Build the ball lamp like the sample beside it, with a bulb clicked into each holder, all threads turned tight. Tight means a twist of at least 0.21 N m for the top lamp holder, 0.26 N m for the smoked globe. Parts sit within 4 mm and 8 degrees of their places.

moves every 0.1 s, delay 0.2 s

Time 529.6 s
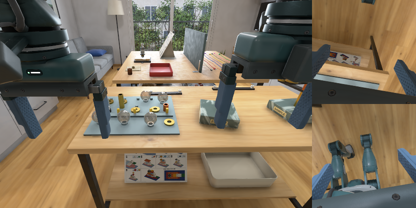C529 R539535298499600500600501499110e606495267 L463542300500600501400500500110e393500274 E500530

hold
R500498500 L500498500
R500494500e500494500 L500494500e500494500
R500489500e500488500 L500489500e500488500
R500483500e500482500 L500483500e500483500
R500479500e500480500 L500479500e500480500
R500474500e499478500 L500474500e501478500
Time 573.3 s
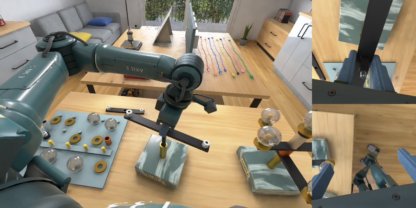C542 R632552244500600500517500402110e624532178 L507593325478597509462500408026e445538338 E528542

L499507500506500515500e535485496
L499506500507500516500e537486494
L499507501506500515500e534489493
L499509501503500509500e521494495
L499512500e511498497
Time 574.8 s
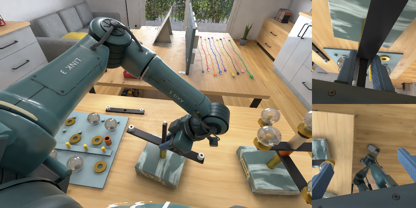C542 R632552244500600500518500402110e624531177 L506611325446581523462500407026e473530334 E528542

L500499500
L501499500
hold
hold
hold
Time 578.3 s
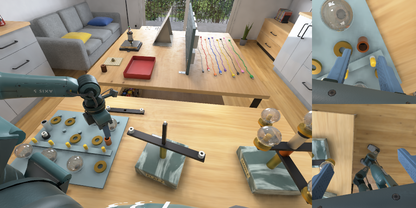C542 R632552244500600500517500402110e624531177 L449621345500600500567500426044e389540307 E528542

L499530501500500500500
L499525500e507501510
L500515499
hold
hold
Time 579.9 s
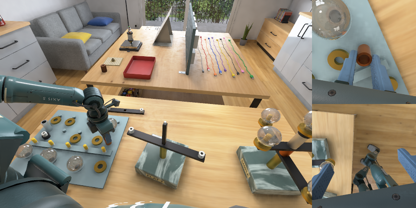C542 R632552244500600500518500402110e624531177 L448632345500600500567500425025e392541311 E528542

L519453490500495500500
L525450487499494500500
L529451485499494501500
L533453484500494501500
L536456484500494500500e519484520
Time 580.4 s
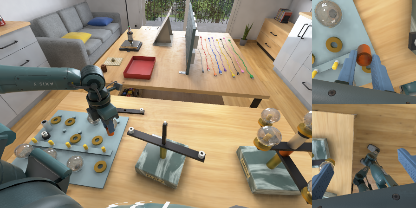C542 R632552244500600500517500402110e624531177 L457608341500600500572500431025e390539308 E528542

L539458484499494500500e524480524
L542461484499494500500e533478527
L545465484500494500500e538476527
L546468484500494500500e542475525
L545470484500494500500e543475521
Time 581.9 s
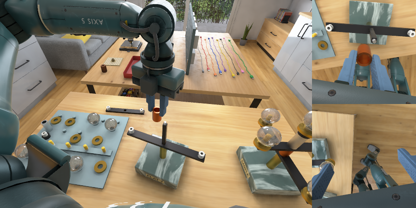C542 R632552244500600500518500402110e624532177 L501571324500600500585500448025e425517330 E528542

L507515501
L502510500
hold
hold
hold
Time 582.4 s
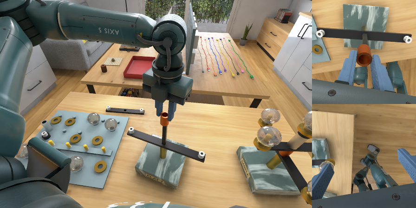C542 R632552244500600500517500402110e624532177 L506577325500600500585500448025e431518333 E528542

L500501500
L500503500
L500505500
L500505500
L500504500
hold
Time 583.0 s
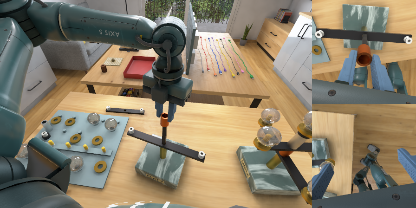C542 R632552244500600500517500402110e624532177 L506578325500600500585500448025e431519333 E528542

hold
hold
L499511500
L499522500
L500529500
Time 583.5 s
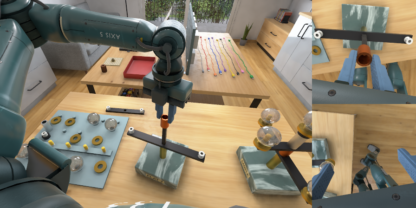C542 R632552244500600500517500402110e624532177 L507579325500600500585500448025e431519333 E528542

L500530500
L500530500e503511503
L500529500e504509502
L500526500
L500521500
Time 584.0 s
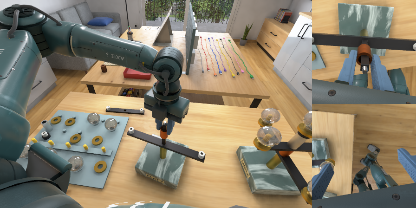C542 R632552244500600500517500402110e624532177 L507594325500600500585500448025e433525335 E528542

L500512500
hold
hold
L500500500500500500517
hold
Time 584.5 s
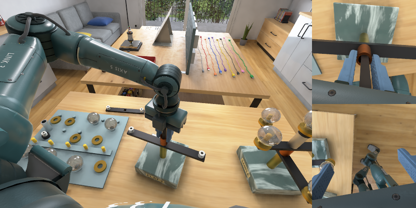C542 R632552244500600500517500402110e624531178 L507602325500600500585500448025e434528336 E528542

L500499500
hold
hold
hold
hold
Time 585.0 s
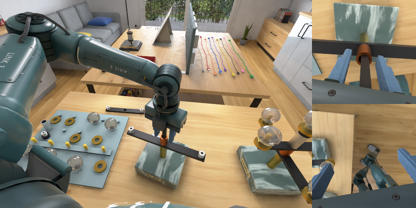C542 R632552244500600500517500402110e624531178 L507602325500600500585500448042e434528336 E528542

hold
L500490500500500500503
L500479500
L500474500
L500475500
L500475500
L500474500
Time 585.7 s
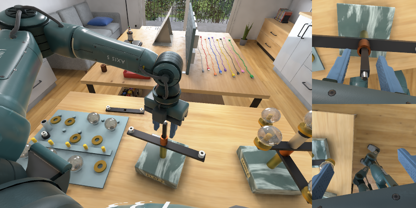C542 R632552244500600500517500402110e624531178 L507593325500600500585500448045e433525335 E528542

L499470501500501500500
L497467505500504500500e493485495
L485471521500510500500e481490492
L472480538500516500500
L464496547500519500500
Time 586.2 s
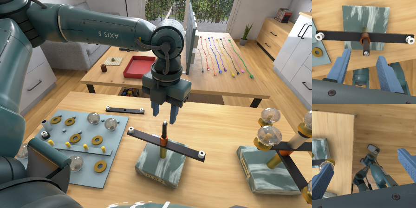C542 R632552244500600500518500402110e624531178 L505577326500600500583500444045e431519333 E528542

L464511550500520500500
L467525548500520500500
L470533545501520500500
L473539543501520500500
L474542541501520500500e496514500
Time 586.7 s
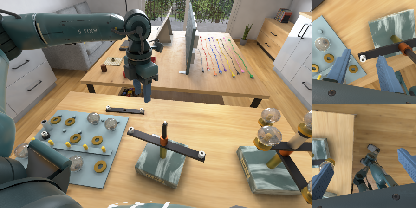C542 R632552244500600500518500402110e624531177 L487581351500600499559499419045e416525328 E528542

L475544540501520500500e499513501
L475544540501520500500e503514503
L475544540500520500500
L475543541501520500500
L475541541501520500500
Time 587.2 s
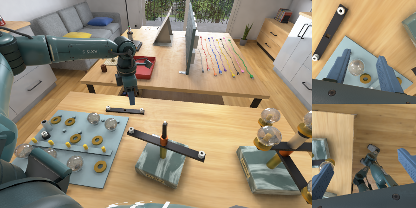C542 R632552244500600500517500402110e624532177 L473604374500600499525500403045e414534328 E528542

L476537539501519500500
L480530533501516500500
L485522525501512500500
L493511514
L499503505501502500500
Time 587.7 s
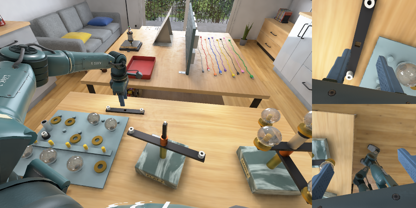C542 R632552244500600500518500402110e624531177 L460623393499600499493499400045e422543332 E528542

hold
hold
L500510500
L500521499500499500500
L501529499
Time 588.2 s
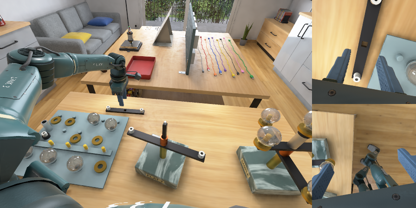C542 R632552244500600500517500402110e624531177 L459625396500600500489500401045e424545333 E528542

L501531500
L501527500
L500520500
L500511500
hold
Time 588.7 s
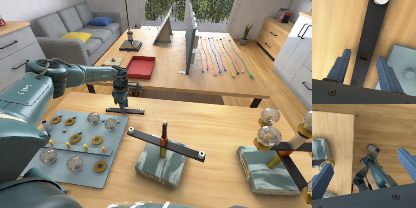C542 R632552244500600500517500402110e624531177 L459640395500600500490500400045e429553333 E528542

L500500500
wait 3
L500499500500500500476
hold
L500500500
hold
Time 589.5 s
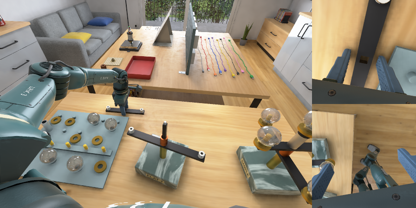C542 R632552244500600500517500402110e624531177 L459642395500600500490500400045e430554333 E528542

hold
hold
hold
hold
hold
L500500500500500500492
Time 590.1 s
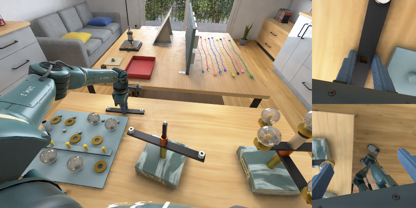C542 R632552244500600500517500402110e624531177 L459642395500600500490500400026e430554333 E528542

L501494498500498500500
L502482496500496500500
L506470489500491499500
L511461477500485499500e474473495
L516457468500481500500e473469492
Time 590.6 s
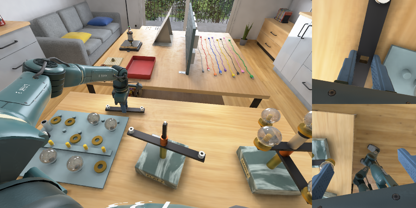C542 R632552244500600500517500402110e624531177 L460637394500600500495500400026e428552333 E528542

L519456463499479500500
L521457460499477500500
L522459458499477500500
L523461457499478500500
L524463456499478500500
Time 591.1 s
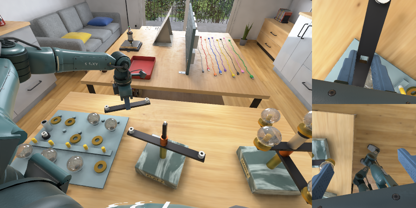C542 R632552244500600500517500402110e624531177 L469614376500600501532501405026e414539329 E528542

L525465454499477500500
L526466453499477500500
L526467454499477500500
L526467454499478500500e510485504
L525467455499478500500e514481505
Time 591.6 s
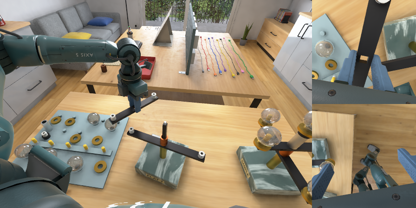C542 R632552244500600500517500402110e624531177 L482595351500600501568500427026e410532326 E528542

L524467457499478500500
L522470463499481500500
L517476470499485500500
L512484480499490500500
hold
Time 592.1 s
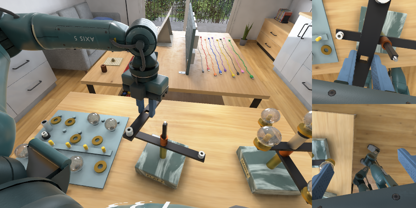C542 R632552244500600500517500402110e624531177 L494579329500600501590500457026e417523329 E528542

hold
L500500500
hold
L505500499
L513502499
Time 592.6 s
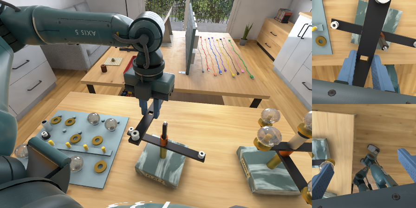C542 R632552244500600500518500402110e624531177 L496576326500600500593499463026e420521329 E528542

L520505499
L525509498
L521512498
L510514499501501500500
L502511500e504501501
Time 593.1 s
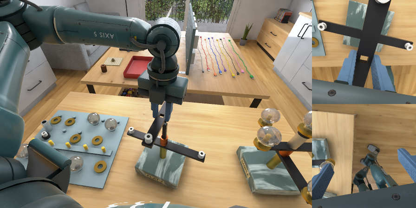C542 R632552244500600500517500402110e624531177 L505579325500600500593500463026e428520332 E528542

L500506499500500500500
hold
hold
hold
hold
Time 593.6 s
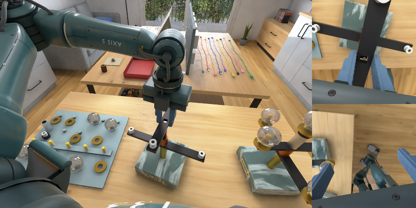C542 R632552244500600500517500402110e624531177 L507583325500600500593500462026e432521334 E528542

L500500500
L500502499
L500503499
L500504500
L500504500
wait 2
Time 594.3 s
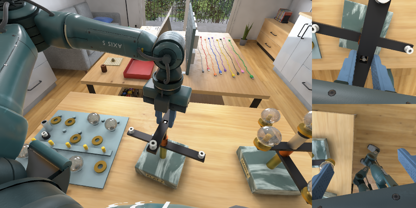C542 R632552244500600500517500402110e624531177 L507584324500600500593500462026e432522334 E528542

L500500500
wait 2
L500509500
L500519500
L500526499
L499526499
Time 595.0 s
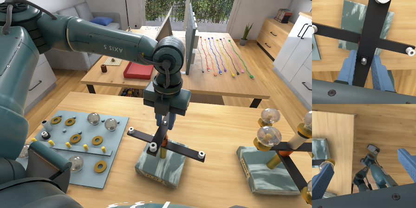C542 R632552244500600500517500402110e624531177 L507588325500600500593500462026e432523334 E528542

L500523499
L500518500
L500510500
hold
hold
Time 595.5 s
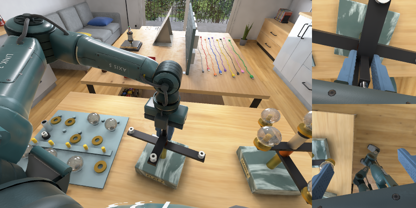C542 R632552244500600500517500402110e624531177 L507600324500600500593500462026e434529335 E528542

L500500500500500500518
L500499500
hold
hold
hold
hold
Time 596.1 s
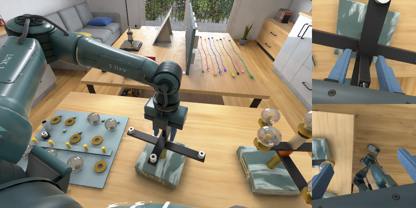C542 R632552244500600500517500402110e624531177 L507600324500600500593500462044e434529336 E528542

hold
L500490500
L500479500e497489498
L500475500e497486497
L500475500e498487497
L500476500e498489497
L499475501
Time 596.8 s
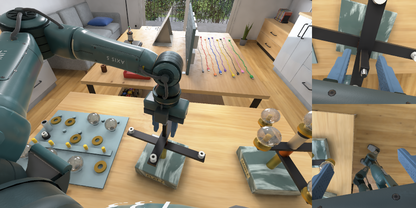C542 R632552244500600500517500402110e624531177 L507593324500600501593500462044e433525335 E528542

L491470503500499500500
L480466507500498500500
L463473512500497500500
L449484516499495500500
L442493518499495500500
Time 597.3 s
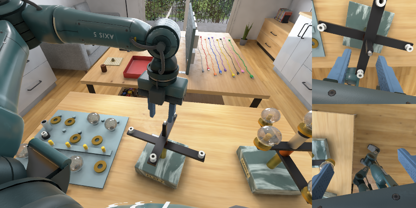C542 R632552244500600500517500402110e624531178 L502577326500600501593500464044e427520332 E528542

L441499518500495501500e448516470
L441505518501495501500
L442510518500495501500
L442516518500495501500
L443519518500495501500
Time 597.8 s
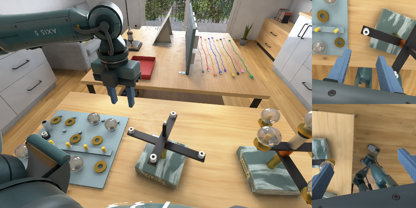C542 R632552244500600500518500402110e624531177 L472573335501600500596499472044e399528317 E528542

L445523517500495501500
L446526518501495500500
L446528517501495500500
L447528516500495501500e488515473
L448528516500495501500
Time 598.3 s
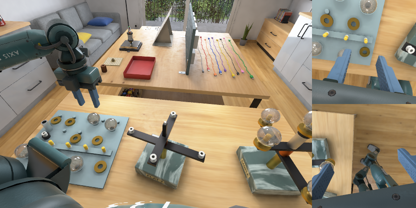C542 R632552244500600500517500402110e624532177 L442584345501600500598499481044e383540298 E528542

L448528517501495500500
L446528516501495501500
L445527516500495501500
L446526516500495500500e499503496
L445525516501495500500e500503499
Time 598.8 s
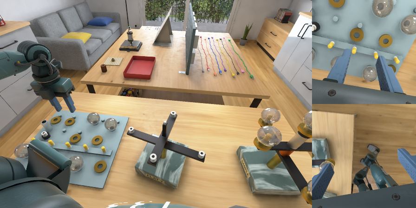C542 R632552244500600500517500402110e624531177 L412599353500600500600500491044e378544286 E528542

L446523516501495501500e502500506
L449520515500496501500e504497511
L458516513500496501500
L469511510501497500500
L483506506
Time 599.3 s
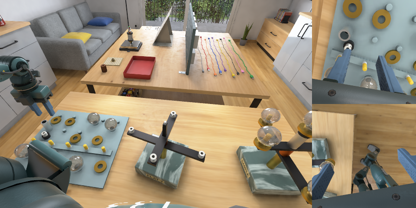C542 R632552244500600500518500402110e624531177 L383613361500600499600500500044e379545287 E528542

hold
hold
hold
hold
hold
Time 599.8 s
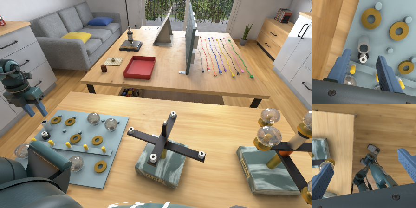C542 R632552244500600500517500402110e624531177 L374616364501600500600499502044e380544290 E528542

L500509499
L500519498500500501500
L500526499
L500529499
L499525499
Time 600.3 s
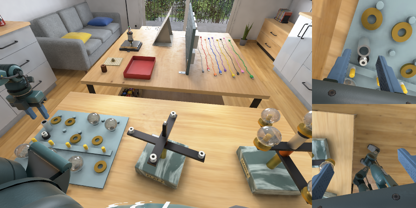C542 R632552244500600500517500402110e624531177 L375621364500600500600500502044e380543291 E528542

L499518500
L500510500
hold
hold
hold
